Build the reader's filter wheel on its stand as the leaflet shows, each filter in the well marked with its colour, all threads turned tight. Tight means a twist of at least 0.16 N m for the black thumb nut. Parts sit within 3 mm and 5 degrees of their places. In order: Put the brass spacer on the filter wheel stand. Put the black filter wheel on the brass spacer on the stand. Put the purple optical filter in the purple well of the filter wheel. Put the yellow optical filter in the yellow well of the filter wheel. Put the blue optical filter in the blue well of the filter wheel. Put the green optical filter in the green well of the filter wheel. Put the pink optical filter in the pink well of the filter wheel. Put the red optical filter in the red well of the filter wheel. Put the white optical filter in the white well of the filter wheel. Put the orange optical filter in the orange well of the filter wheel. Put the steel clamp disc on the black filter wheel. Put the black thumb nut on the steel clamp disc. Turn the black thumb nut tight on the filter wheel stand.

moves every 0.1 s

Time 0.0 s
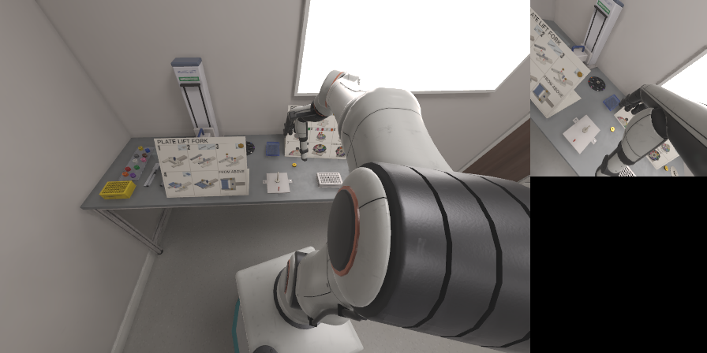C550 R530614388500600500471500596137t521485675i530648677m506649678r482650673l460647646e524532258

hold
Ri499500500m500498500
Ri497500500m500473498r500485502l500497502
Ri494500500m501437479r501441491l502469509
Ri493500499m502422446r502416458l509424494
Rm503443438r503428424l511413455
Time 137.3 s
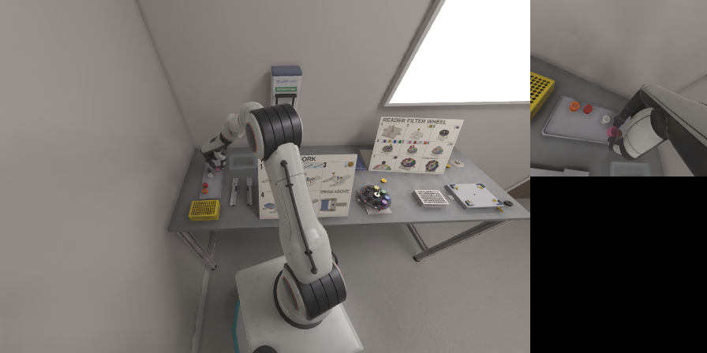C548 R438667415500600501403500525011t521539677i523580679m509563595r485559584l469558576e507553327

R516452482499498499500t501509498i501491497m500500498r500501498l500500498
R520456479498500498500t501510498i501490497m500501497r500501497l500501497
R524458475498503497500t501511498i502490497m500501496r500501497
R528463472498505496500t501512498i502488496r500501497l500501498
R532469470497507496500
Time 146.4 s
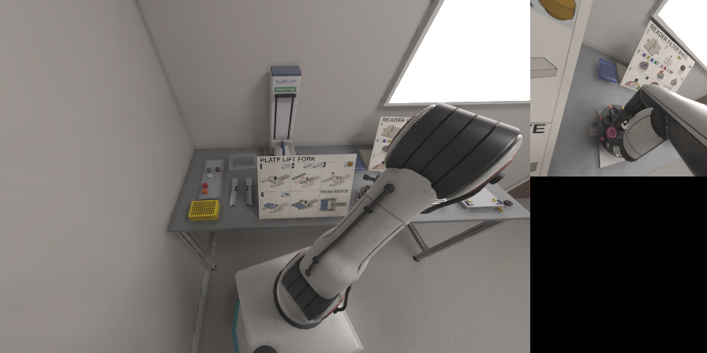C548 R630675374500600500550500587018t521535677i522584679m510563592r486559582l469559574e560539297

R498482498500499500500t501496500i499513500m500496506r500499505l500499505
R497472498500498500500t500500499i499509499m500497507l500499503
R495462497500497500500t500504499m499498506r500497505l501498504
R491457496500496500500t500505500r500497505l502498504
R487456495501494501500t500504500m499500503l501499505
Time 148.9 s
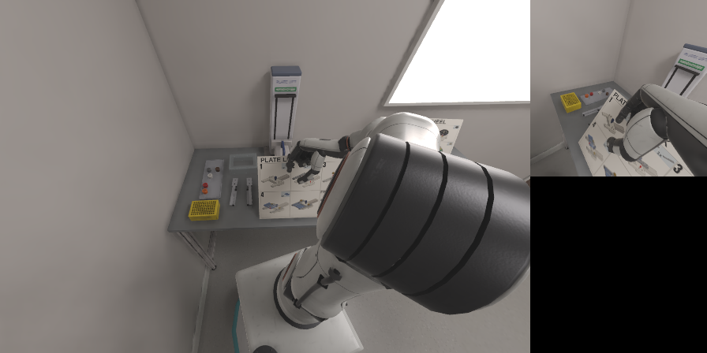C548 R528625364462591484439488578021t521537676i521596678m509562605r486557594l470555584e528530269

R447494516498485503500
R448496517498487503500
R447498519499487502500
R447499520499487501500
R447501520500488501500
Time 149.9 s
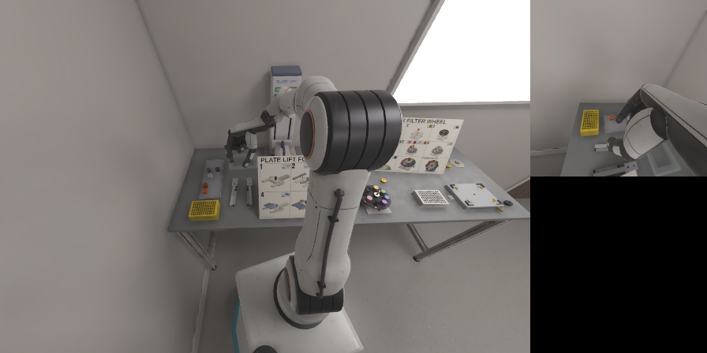C548 R472627383480591463407494537021t521537676i521596678m509562606r486557594l470555584e528535301

R449512518502487500500
R449514518503486500500
R450518517503486500500
R452521516503486499500
R454526515504487500500
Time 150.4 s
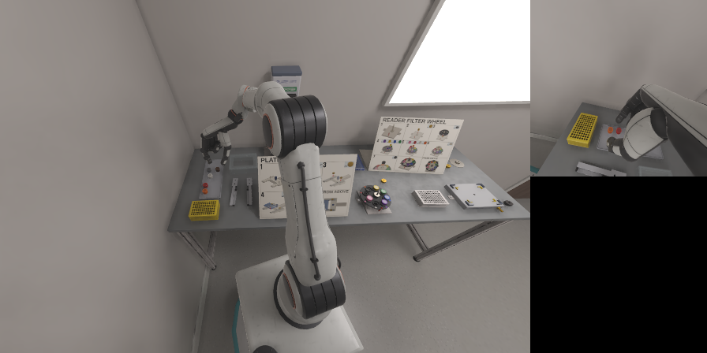C548 R446637393494592462401497510021t521537676i521596678m509562605r486557594l470555584e515547323

R456529513504488500500
R462534511503490500500
R467537510503491501500
R472541508502493501500
R476543506502495501500
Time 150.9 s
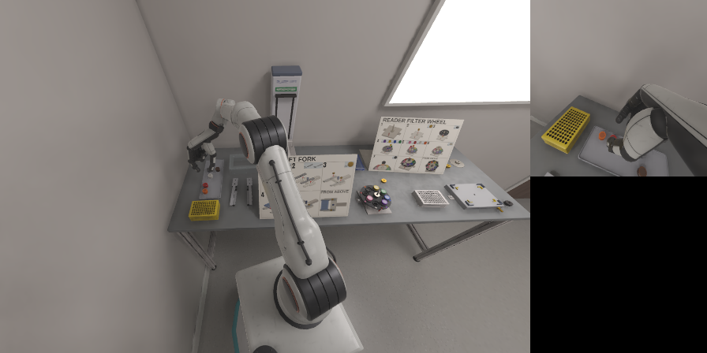C548 R428657399503593464400500491021t521537676i521596678m509562606r486557594l470555584e501566338

R481543504502497501500
R486542502502498501500
R491537501
R494529501501501501500
R497521500
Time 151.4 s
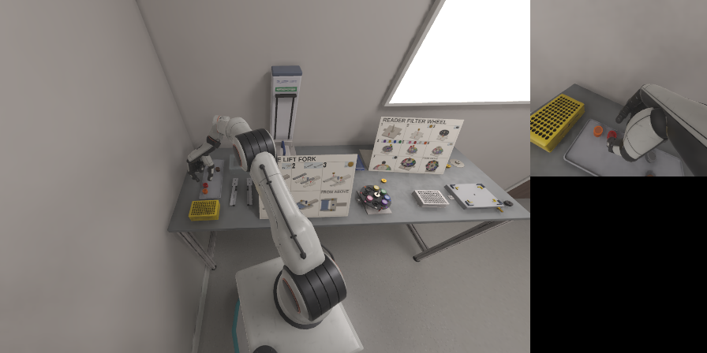C548 R422677400504594465401500489021t521537676i521596678m509562606r486557594l470555584e495579344

R499514499
R501506499
hold
R501499500
hold
hold
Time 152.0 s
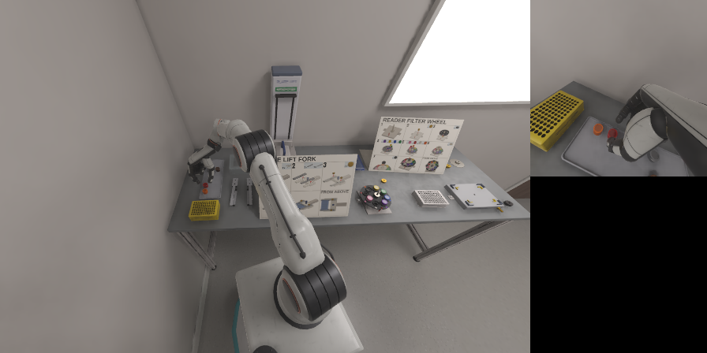C548 R422680400503594466401499489021t521537676i521596678m509562606r486557594l470555584e495581344

hold
hold
R502499499
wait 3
Rt500496500i500504500
R501502499
R501504499500500499500
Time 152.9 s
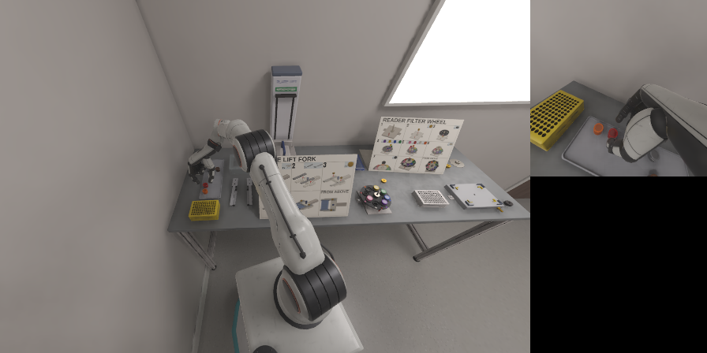C548 R422680400503594466401499489025t521534676i522599678m509562606r486557594l470555584e495581345

R501505499
R501505499
R501505499
R501504499
R501504499
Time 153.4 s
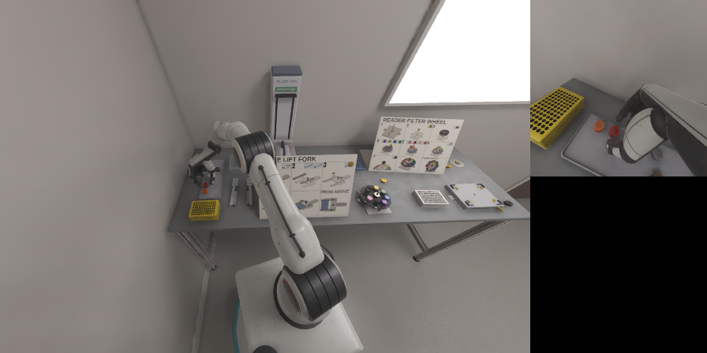C548 R422684400504594466401500489027t521533676i522600678m509562606r486557594l470555584e494582345

R501505499
R501504499
R501502500
hold
hold
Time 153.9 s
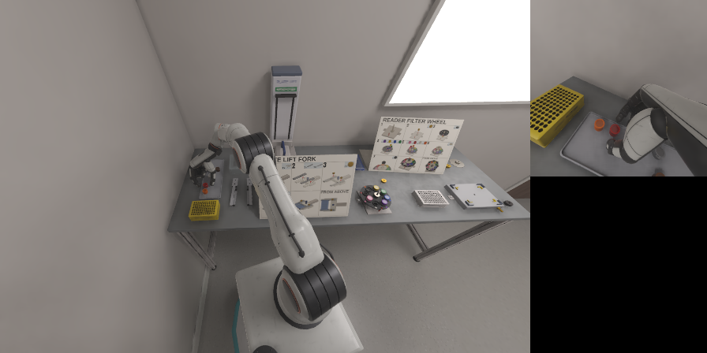C548 R422686400504594466401500489027t521533676i522600678m509562606r486557594l470555584e494583346

hold
Rt500505500i500496500
hold
Rt500505500i500496500
Rt500504500i500496500
Rt500503500i500496500
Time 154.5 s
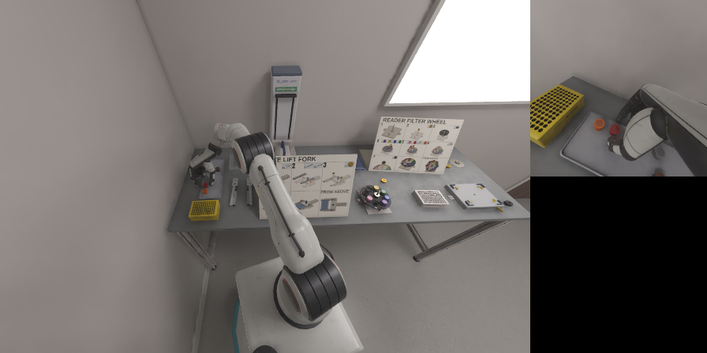C548 R422686400504594466401500489019t521539676i522596678m509562606r486557594l470555584e494583346

Rt500503500i500496500
R501499499t500503500i500495500
Rt500504500i500495500
Ri500494500
Rt500503500i500494500
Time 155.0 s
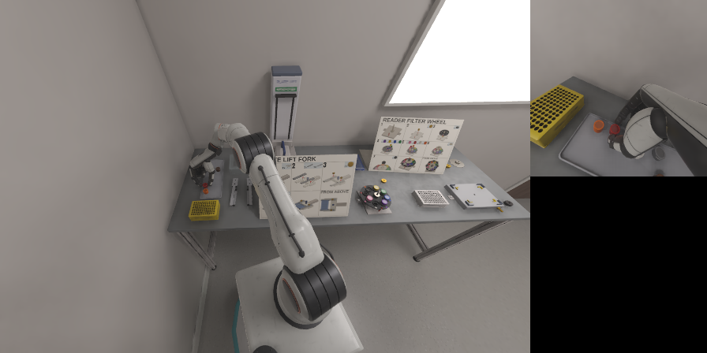C548 R422686400504594466401500490011t522544676i522590679m509562606r486557594l470555584e494583346

Rt500504500i500493500
Ri501493499
Rt500501500i500496499
Rt500504498i501493497m500500498r500500498l501500499
Rt500509497i501490497m500499495r500500496l501501496
